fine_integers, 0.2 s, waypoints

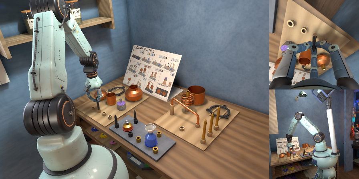R 286 -350 881, 0 0 -100, 100 2 0, 7, tips 0 -12 146, 10 6 146, -9 5 146. Base. Camera -579 149 1472, 64 -59 -49, -71 -70 -8
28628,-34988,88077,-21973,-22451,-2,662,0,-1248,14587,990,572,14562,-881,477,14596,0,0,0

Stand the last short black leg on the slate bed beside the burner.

25400,-35413,90877,-22743,-21671,-2,0,0,-233,14056,-203,-139,13862,321,-224,13889,3,13,-2
